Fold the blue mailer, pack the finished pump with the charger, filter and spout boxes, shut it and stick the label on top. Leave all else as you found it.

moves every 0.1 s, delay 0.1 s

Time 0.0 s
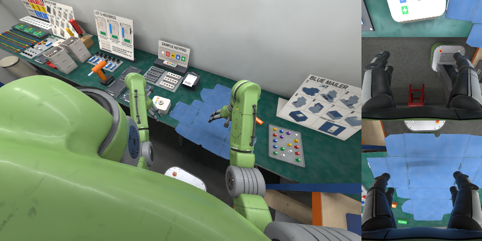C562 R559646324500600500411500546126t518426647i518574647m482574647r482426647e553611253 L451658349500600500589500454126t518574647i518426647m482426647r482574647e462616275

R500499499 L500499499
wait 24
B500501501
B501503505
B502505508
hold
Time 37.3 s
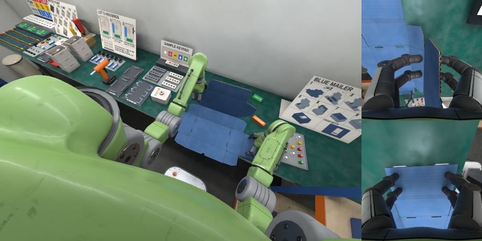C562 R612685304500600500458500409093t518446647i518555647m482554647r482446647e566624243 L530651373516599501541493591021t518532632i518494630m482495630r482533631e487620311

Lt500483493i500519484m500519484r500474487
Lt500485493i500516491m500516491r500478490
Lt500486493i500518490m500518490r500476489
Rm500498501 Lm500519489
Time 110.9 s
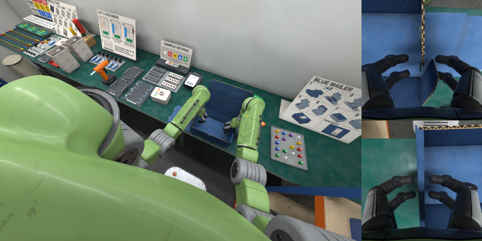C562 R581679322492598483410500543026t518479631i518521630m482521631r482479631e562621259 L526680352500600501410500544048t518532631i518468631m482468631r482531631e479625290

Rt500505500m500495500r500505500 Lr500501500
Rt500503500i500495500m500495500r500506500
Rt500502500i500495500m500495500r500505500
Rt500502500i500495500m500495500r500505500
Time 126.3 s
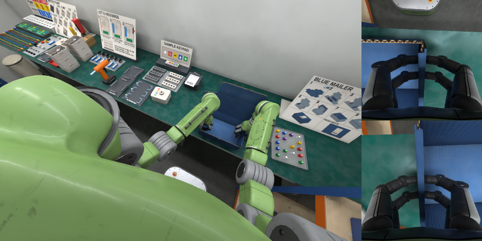C562 R595678318492598484411500545004t519490630i518510630m482510630r482490630e567620258 L535680337498600496410500544009t518513627i518488627m482488627r482512627e481621286

L497509499486500507500
L497510499486500507500i500502499
L497510499488500506500
L497509500492500504500m500502499
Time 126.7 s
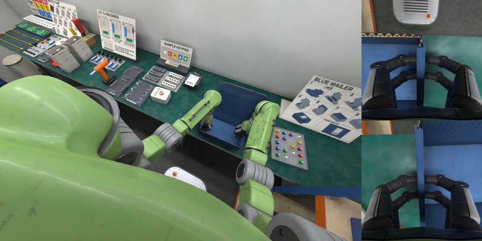C562 R595678317492598484411500545004t519490630i518510630m482510630r482490630e567620258 L534683336489597478410500544011t518514627i518487627m482487627r482513627e488617295

L497509500496500502500i500503499m500503499
L497509500497500501500
L497509501497500501500
L497510501498499502500i500504498m500504499
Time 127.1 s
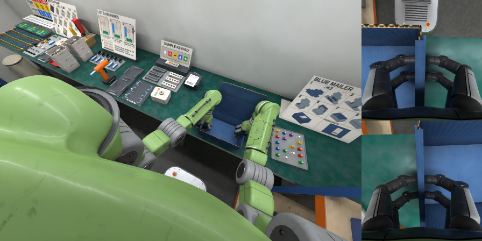C562 R595678318492598485411500545004t519490630i518510630m482510630r482490630e567620258 L534687336485594470410500544011t518514627i518487626m482487627r482513627e491616299

L497511500498499502500
Li500505498
hold
L496510499495500503500m500505498
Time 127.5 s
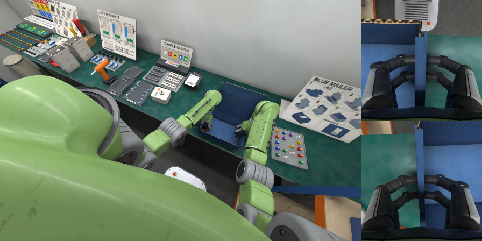C562 R596678318492598485411500545004t519490630i518510630m482510630r482490630e568620259 L535687337486595471410500544011t518514627i518487626m482487627r482513627e492616300

Li500505498
hold
R500505497t499509495i500485492m500483490r500517490 L495509499i500505498
R500503497t500501500i500498500m500498500r500502500 Lm500505498
R500501497t500499500i500501500m500501500r500499500
R500500497t500498500m500501500
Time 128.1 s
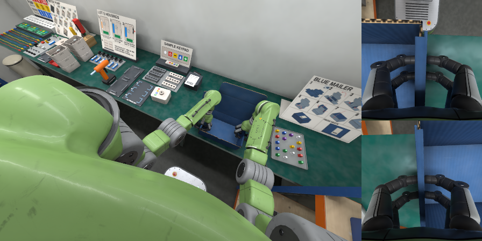C562 R596678318492598484411500545005t519490630i518510630m482511630r482490631e567620259 L535687337486595471410500544010t518514627i518488626m482488627r482513627e491616300

R499493498499500500500t500497500i500501500m500501500r500498500 Li500505498
R499481499t500497500i500501499m500501499r500497500
R498472496503500498500t500492500i500507499m500507499r500491500 Li500505498m500505497
R495471488508500496500t500488501i500514499m500514499r500486500 Li500505498
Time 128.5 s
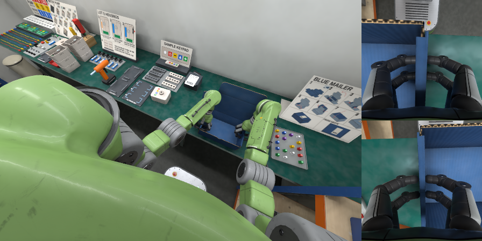C562 R595674317492598484411500545011t519487630i518514631m482514631r482488631e567618259 L534687337486595471410500544010t518514627i518488626m482488627r482513627e491616300

R492475482511499495500t500487500i500517499m500517499r500486500
R490480481512499494500i500510500m500510500
R490485481512499493500m500503500
R490488483512499494500t500499501i500500501e482508461
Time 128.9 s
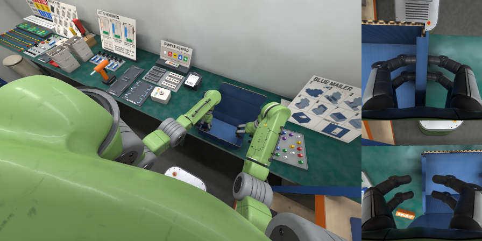C562 R593663311500600500410500544039t519473630i518528630m482529630r482474631e560621245 L534687337486595471410500544009t518514627i518489626m482489627r482513627e491616300

R493491488509500496500i500499501e486505471
R496496495t499500500
Li500504497
hold
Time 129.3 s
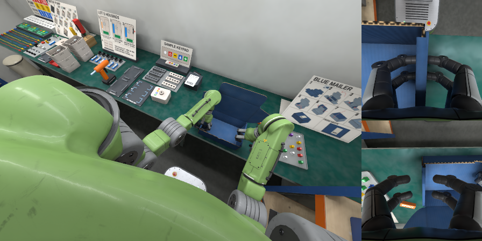C562 R590659306506599513410500544040t519472631i518528631m482528630r482472631e555623233 L535687337486595471410500544009t518514627i518489626m482489627r482513627e491616301

hold
hold
hold
R499500502 Lm500504497
R499500503
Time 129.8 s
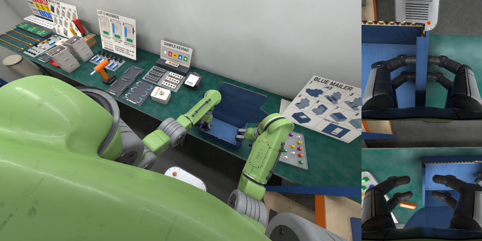C562 R590659305506599513410500544040t518472630i518528631m482528630r482472631e555623233 L534687337486595471410500544009t518514627i518489626m482489627r482513627e491616300

hold
hold
R506490495503500498500 L496500499500501501500i500503498
R514479488506500497500 L497489499505501499500t500507501i500496499m500496498r500507501
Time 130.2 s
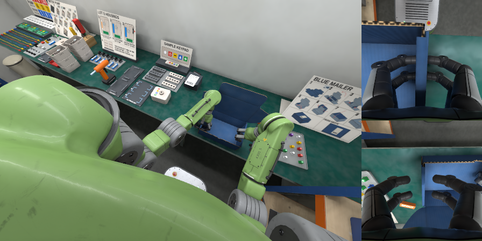C562 R590659305506599513410500544040t518472630i518528631m482528630r482472631e555623233 L534687337486595472410500544009t518514627i518489626m482488627r482513627e491616300

R519472481508501496500 L500474499509501496500t500513503i500486502m500487501r500513502
R521468477508501495500 L501462498513501493500t500513504i500484505m500482504r500514503
R499498497500500500500 L499498498500500500500t500508503i500487505m500486505
R489513508 Lm500493503
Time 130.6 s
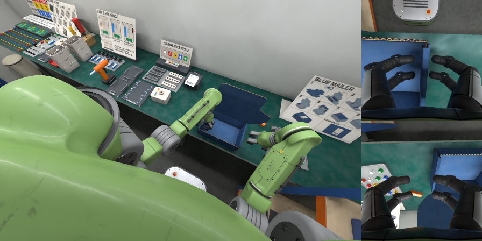C562 R599647298512596524410500545040t518472630i518528631m482528630r482472631e553622226 L535677336493599486411500545033t518527631i518477628m482476628r482525629e485617291

Lm500498502
hold
Lt500500499
Ri500501500m500501500r500499500 Lt500499499r500499500
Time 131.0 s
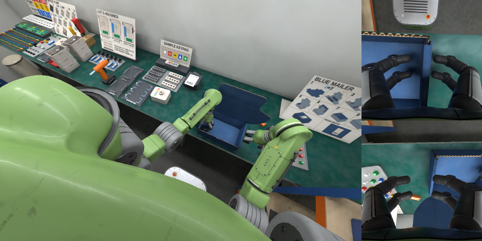C562 R596651300509598520410499544040t518472630i518528631m482528630r482472631e553622227 L534682336489597479411500545039t518528631i518473630m482472630r482528630e487616293

R509499496500505500500t500495502i500506503m500506503r500494503 L498489496t500504501i500494502m500495502r500505502
R527501496498513502500t500491508i500512511m500511511r500488511 L497473496t500508506i500489509m500489509r500511509
R542503497497519503500t500484516i500512514m500512515r500488514 L497460495t500513513i500488514m500488514r500512514
R551503496496523502500t500484513i500515511m500515512r500485511 L496451495t500515513i500486512m500486512r500514512
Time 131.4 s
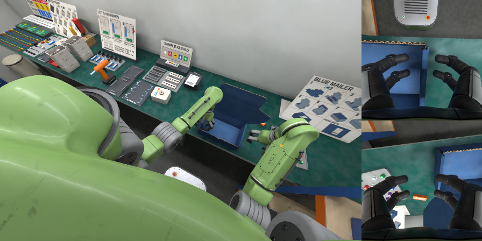C562 R604652300510598517417499556055t518465636i518536638m482536637r482463638e556622231 L534674336490598480410500545053t518534635i518465636m482465636r482535636e487614293

R547502495496522502500i500510506r500490506 L486458503501495501500t500516509i500482508m500482508r500518508
R538500495497518501500m500506502 L471473516504488503500t500517503i500481503m500481503r500519503
R523500496499512500500 L460486526505484505500t500519501i500481501m500481501r500519501
R508499498500505499500 L456494531505482505500r500512500e488501506
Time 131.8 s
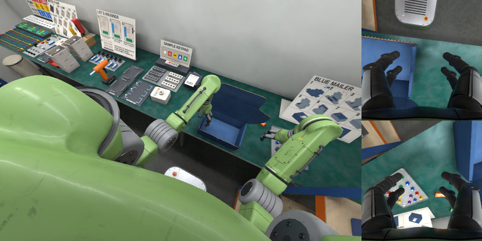C562 R622653298510599509437499577081t518452647i518549646m482548646r482451646e565619240 L525658339490598483406496534095t518554647i518444647m482444647r482556646e482605291

L455499532506481504500
L454501533507480504500
L455500533507480504500
L456499532507481504500
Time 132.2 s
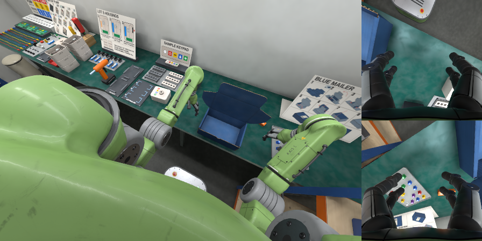C562 R624652298511599509438500579082t518451646i518549646m482549646r482451646e567619240 L506657354489599489401489504114t518565647i518435646m482435647r482565646e477605293

L456499532508481503500
L456499533508481503500
L456500533508481503500
L456500533508481502500
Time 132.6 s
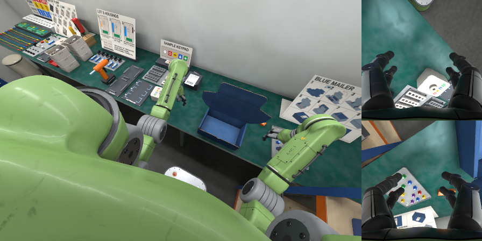C562 R624652298511599509438500579082t518451646i518549646m482549646r482451646e567619240 L487657369487599495404486474114t518565647i518435646m482435647r482565646e472606298

L456499533509481501500
L456499533509481501500
L456499533508481501500
L456499532508481501500
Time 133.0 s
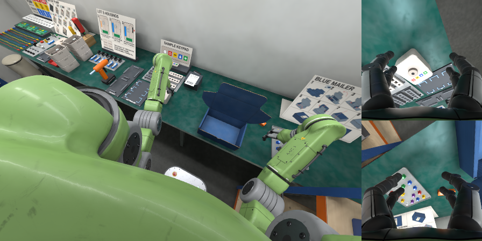C562 R624652298511599509438500579082t518451646i518549646m482549646r482451646e567619240 L467657384486599502417489446114t518565647i518435646m482435647r482565646e468607305

L456499532509480501500
L457499533509481501500
L462499529508483500500
L470499522507487500500
